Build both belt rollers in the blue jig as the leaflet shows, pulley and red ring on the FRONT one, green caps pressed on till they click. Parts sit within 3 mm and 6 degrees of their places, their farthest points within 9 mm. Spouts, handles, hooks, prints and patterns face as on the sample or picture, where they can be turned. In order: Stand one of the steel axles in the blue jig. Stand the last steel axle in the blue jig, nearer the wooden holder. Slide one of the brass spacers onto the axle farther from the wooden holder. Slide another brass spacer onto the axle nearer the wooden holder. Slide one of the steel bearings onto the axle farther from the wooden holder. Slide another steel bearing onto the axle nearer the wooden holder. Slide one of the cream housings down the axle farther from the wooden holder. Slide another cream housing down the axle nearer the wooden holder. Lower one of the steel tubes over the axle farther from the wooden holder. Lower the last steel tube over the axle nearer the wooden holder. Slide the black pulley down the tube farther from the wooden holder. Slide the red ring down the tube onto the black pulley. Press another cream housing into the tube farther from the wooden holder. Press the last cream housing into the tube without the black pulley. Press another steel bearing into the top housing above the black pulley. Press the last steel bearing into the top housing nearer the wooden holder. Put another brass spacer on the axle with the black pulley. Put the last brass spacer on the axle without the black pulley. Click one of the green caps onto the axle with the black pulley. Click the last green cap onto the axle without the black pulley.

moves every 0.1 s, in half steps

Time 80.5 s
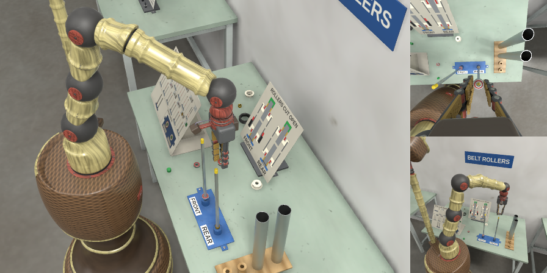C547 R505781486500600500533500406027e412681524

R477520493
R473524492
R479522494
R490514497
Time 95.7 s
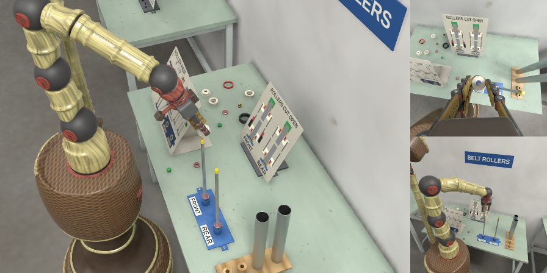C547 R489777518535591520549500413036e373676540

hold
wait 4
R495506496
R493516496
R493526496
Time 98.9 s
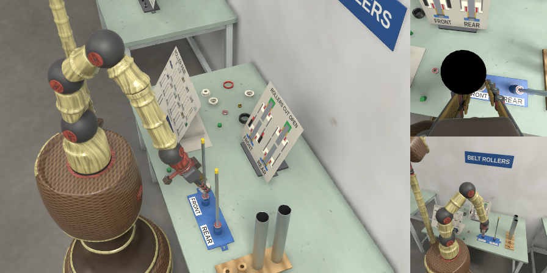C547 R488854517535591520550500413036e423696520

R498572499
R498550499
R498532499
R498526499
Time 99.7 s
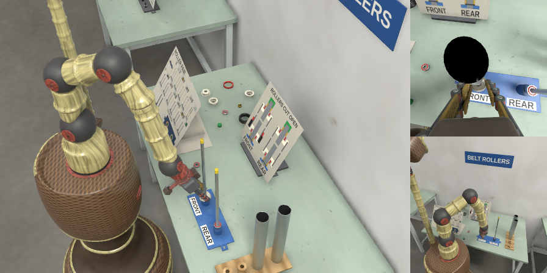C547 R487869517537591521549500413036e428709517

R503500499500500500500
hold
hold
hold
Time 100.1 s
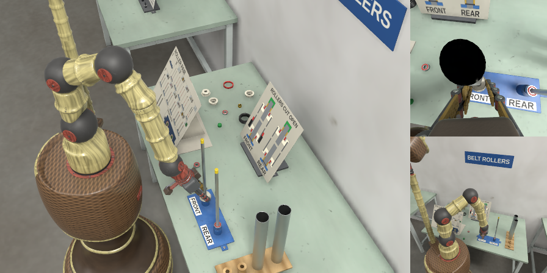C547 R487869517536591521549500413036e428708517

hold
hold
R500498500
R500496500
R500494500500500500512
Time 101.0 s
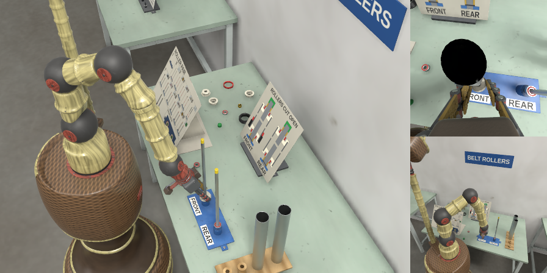C547 R488868517537591521549500413042e427708517

hold
hold
hold
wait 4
R489488495
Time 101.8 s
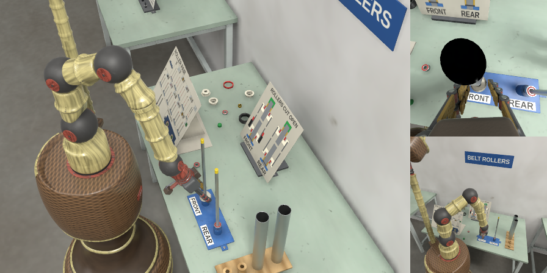C547 R487868517537591521549500413048e427708517

R478478489
R462460482
R447444482500500500514
R440426498498498501500
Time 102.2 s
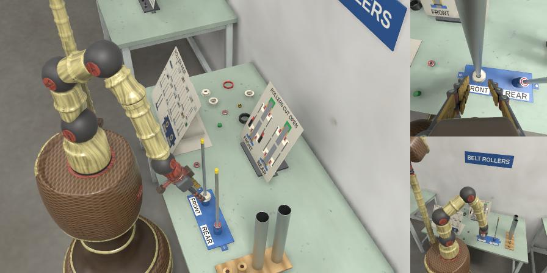C547 R480861514537591521549500413048e419701518

R442416524496496505500
R457414552495490509500
R470420570493486515500
R485430577491482516500
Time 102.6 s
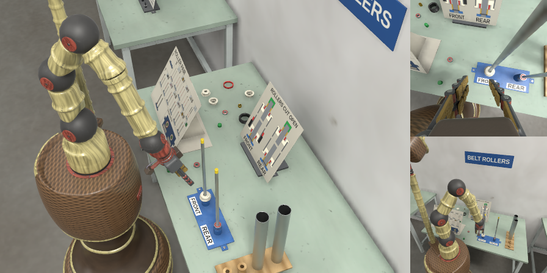C547 R471843523531593519554499416058e406685527

R494438575490480518500
R499444577490478518500
R504446581488476517500
R508446584486474517500
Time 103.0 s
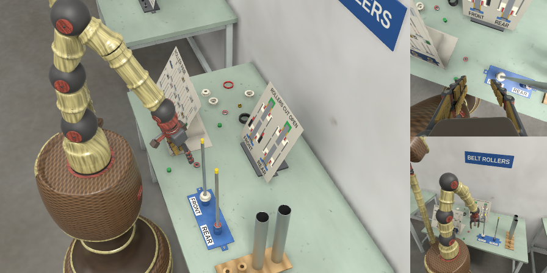C547 R471831540516598514567499426062e399678536

R515444588485474516500
R521444594485472514500
R524448599488472511500
R526454600493472508500
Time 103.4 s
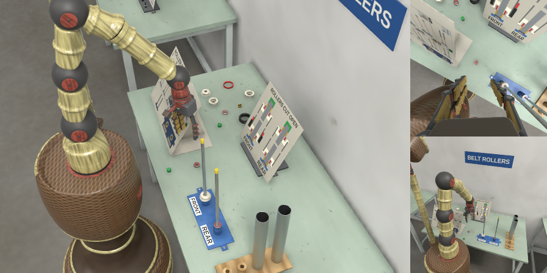C547 R475820559504600503580499440062e399678541

R528456601496472507500
R530458601497472503500e529514530
R529462603500470500500
R528468605504470499500
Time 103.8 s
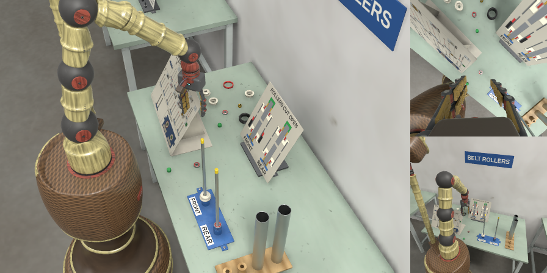C547 R481812580501600500591499458062e404680547

R530470606509472499500
R532476608511472497500
R530482607516472496500
R529488609520472496500
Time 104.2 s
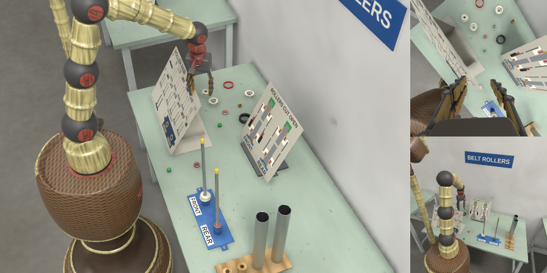C547 R488808603502600506597500478062e410682554

R527494611522470496500
R524504612526470498500
R520516611528472498500
R517528608528474498500
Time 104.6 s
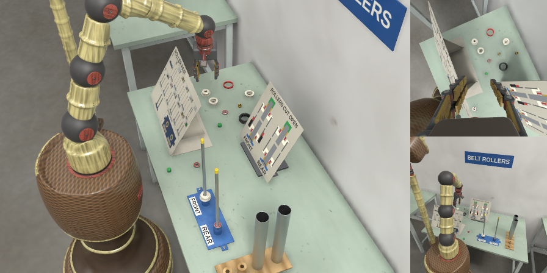C547 R494809627500597522600500498062e419686562

R510540604527476500500
R505552598525480501500
R501562592519486500500
R498568587515490500500
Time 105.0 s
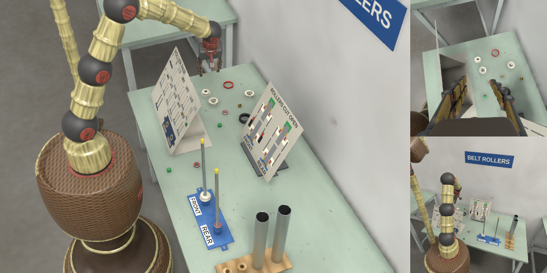C547 R496820648495593537599501513062e430694572

R492576579
R492582573504498499500
R489586570
R486588565
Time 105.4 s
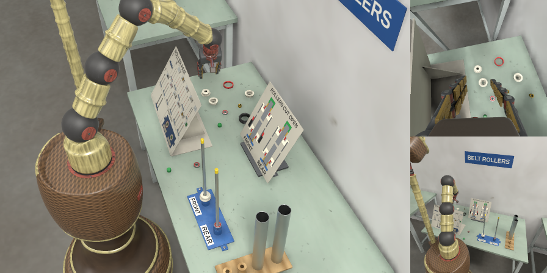C547 R495835662493592539599501516062e438706585

R486590560
R486592559
R487594557502500499500
R487588550
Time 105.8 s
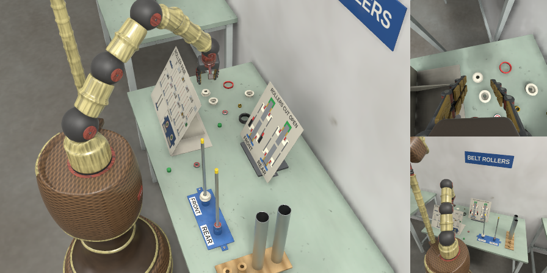C547 R493858677493592539599501516062e443719598

R488572538
R491548529
R495524515
R496508505
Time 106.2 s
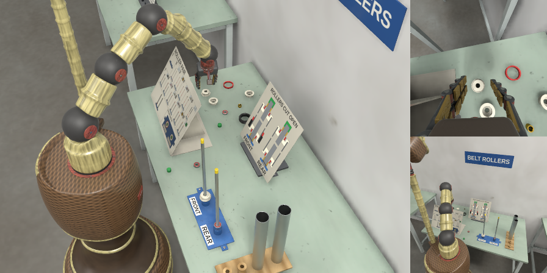C547 R491869683493591540599500516062e446728604

hold
hold
R497508495
R497520489
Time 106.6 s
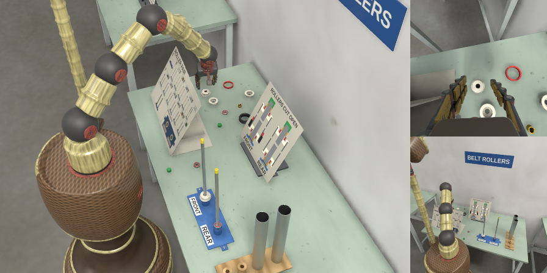C547 R491870683494591540599500516062e446729605

R496536486
R497542491501500498483
R497536495
R499522497
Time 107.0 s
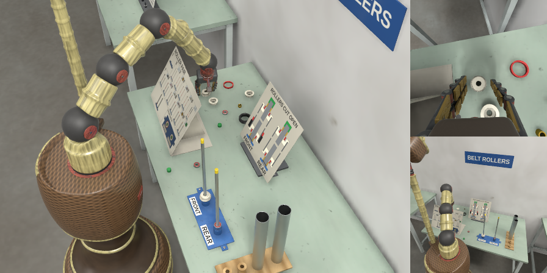C547 R491879682494591540599500516062e448734606

hold
R497498497
R498500499500500500472
hold
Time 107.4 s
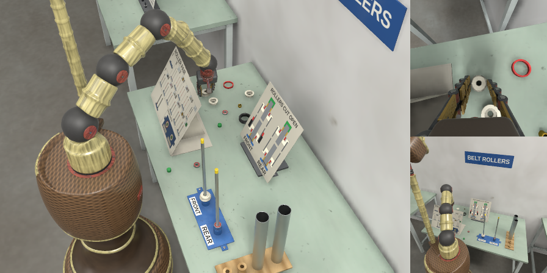C547 R490880681493591540599500516041e449735607

hold
hold
hold
hold
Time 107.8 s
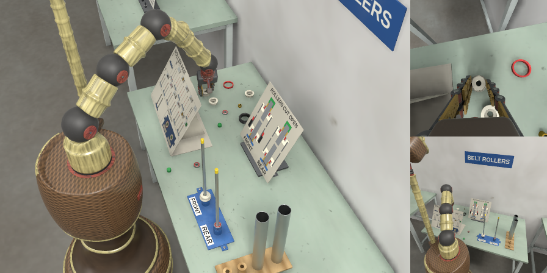C547 R491880681493591540599500516036e449735607

hold
hold
R499488498
R499472496
R502442488
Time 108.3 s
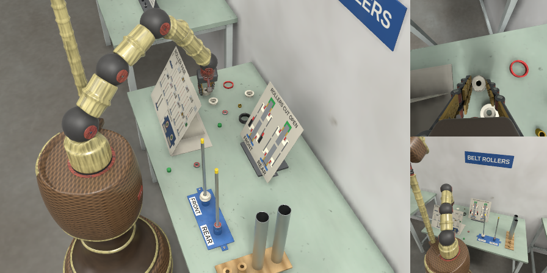C547 R491877681494591540599500516036e448733606

R503418476
R507404458500502500500
R509406442
R512410433499504502500
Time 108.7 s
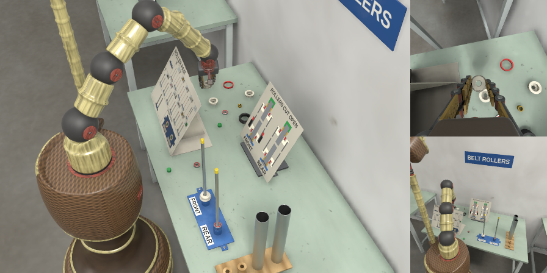C547 R493858672495591541599499515036e444719596

R512416426498508501500
R511420422496514501500
R511424418496516501500
R513428412496520501500
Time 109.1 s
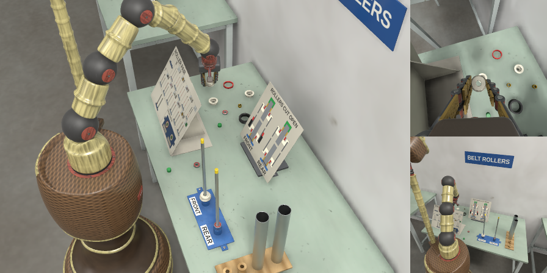C547 R496842655499592540600500504036e438706583

R511432409496522501500
R512436407494524500500
R510440405494526500500
R511442403496528501500
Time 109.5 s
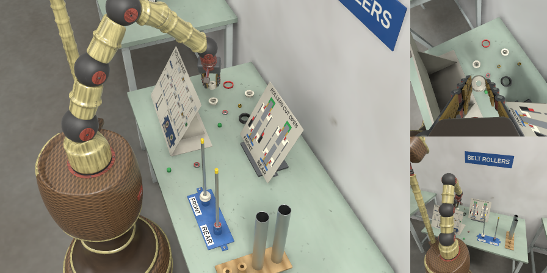C547 R499829635506593537599499486036e430695570

R512442401496528501500
R510442400495526503500
R508444400495526503500
R508448400496528501500
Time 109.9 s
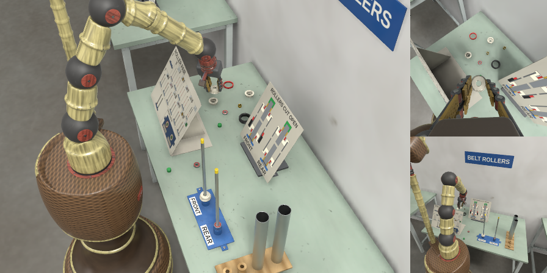C547 R501819617511594534595500469036e421687557

R506448399496528501500
R504448399498526501500
R505448397498526501500
R505448397498528501500
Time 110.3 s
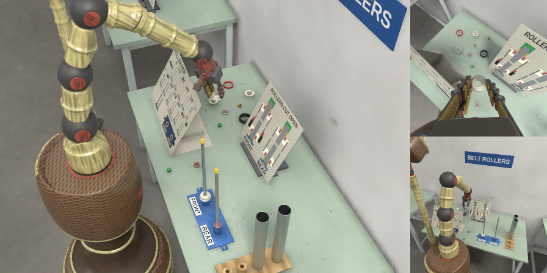C547 R502807593517594530586500449036e410682547

R505448397498528499500
R502450398498528499500
R500450398500526500500
R500450398500526500500
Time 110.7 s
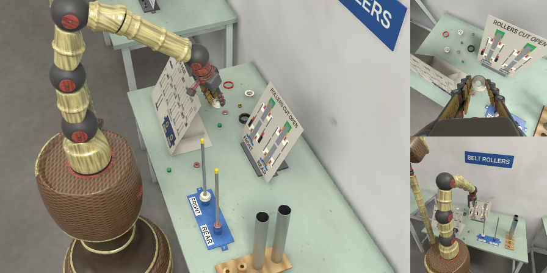C547 R503797572523594527575500433036e399679540

R500448398500528500500
R498450397499528498500
R498450397499528498500
R496450396501528498500e471490493
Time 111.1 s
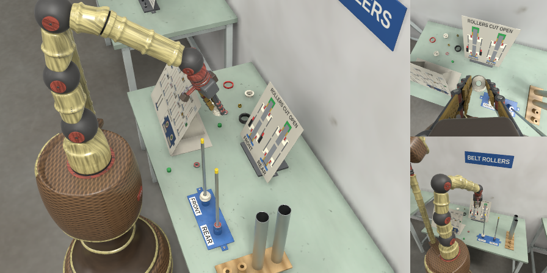C547 R503787551530593522560500420036e389678537

R497452394501528498500
R497452394501526498500
R495456394501526498500
R495456394499524496500
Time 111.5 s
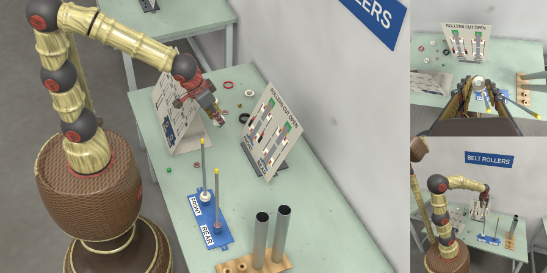C547 R502778529535592518544501410036e383676537

R493458393499520496500
R492462391499516498500
R494468389498512499500
R495480388498508499500
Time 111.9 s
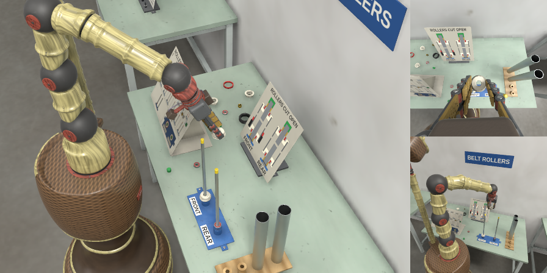C547 R501771507539591514535500406036e382676537

R495492388498506499500
R494510398
R495524415
R496530444
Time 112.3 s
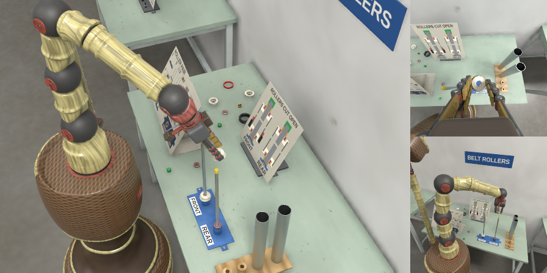C547 R500773489539591514533500406036e389677532

R497524470
R497512491
hold
hold
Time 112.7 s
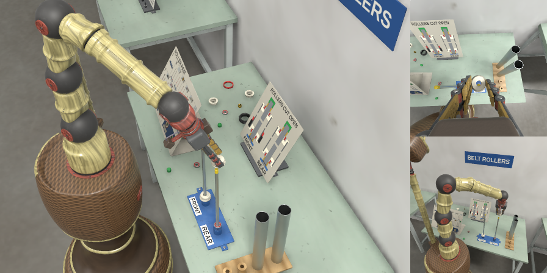C547 R500777485539591513533499406036e391677530

R498498499
hold
hold
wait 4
R499496502
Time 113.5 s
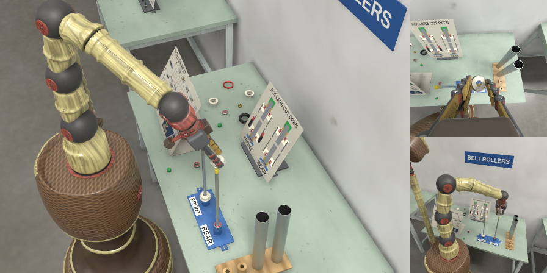C547 R500777485539591513533499406036e391677530

hold
hold
hold
R496506501
R494516500
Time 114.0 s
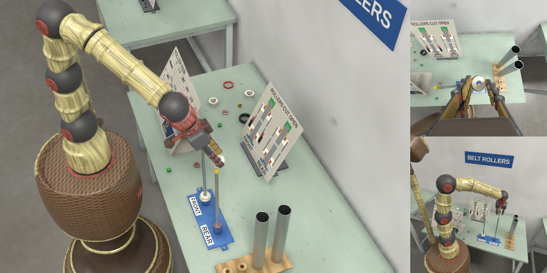C547 R500777485539591513533499406036e392677530

R494528500
R494534500
R494528500
R494518500
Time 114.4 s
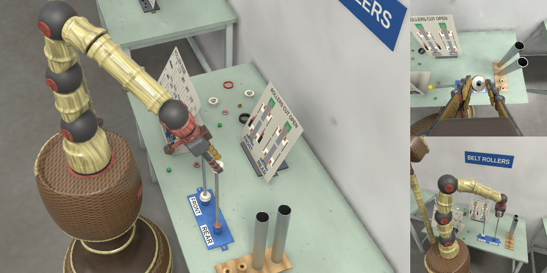C547 R500784485539591513533499406036e393678529

R496510501
R498510501
hold
hold
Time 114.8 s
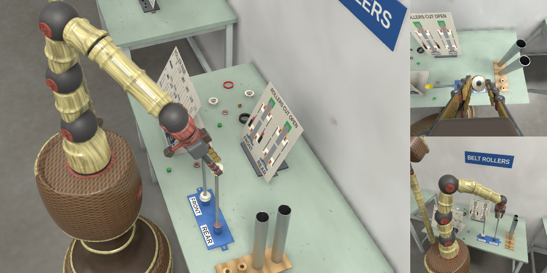C547 R499787485539591513533499406036e394678528

hold
R498510501
R498526501
R498552499
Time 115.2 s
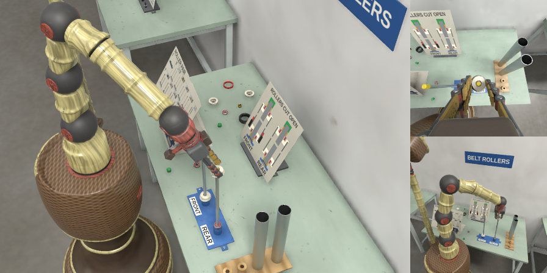C547 R499791485539591513533499406036e395678528

R498572499
R498592499
R496600499
R496604501
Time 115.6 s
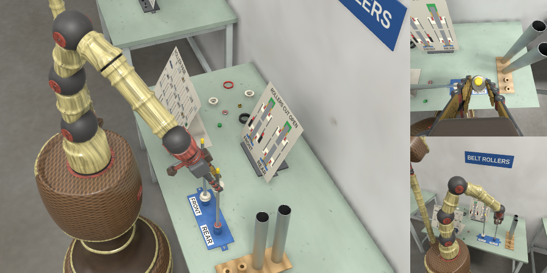C547 R499811485539591513533500406036e404681522

R496604501
R498604501
R498604501e570538455
R498604499e570542455
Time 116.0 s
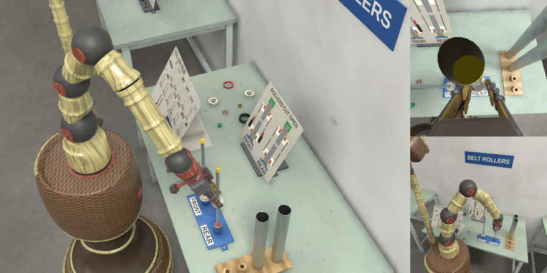C547 R499834485539591513533500406036e417688513

R496604499e570550455
R496606501500500500500
R498600501
R498588501
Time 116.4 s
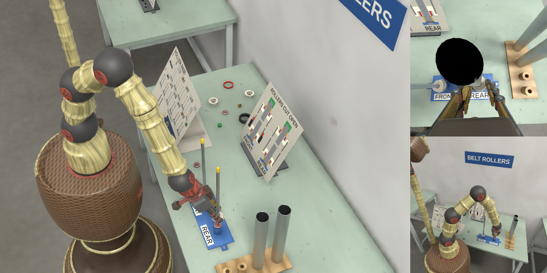C547 R499857485538591514533500406036e430700504

R498572501
R498552499
R498534499
R499524502
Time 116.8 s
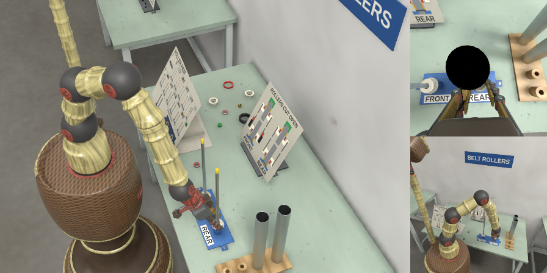C547 R499867485539591514533500406036e435709500

R499530504
R497540503
R497536503
R497538503
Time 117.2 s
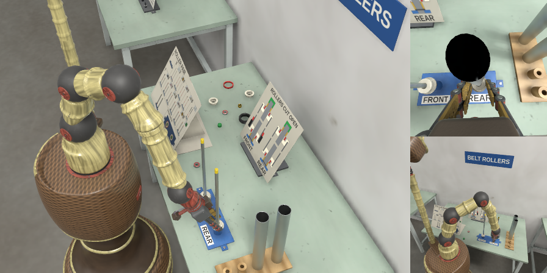C547 R499869485541590514533500406037e436711499

hold
hold
R497528503
R497516503
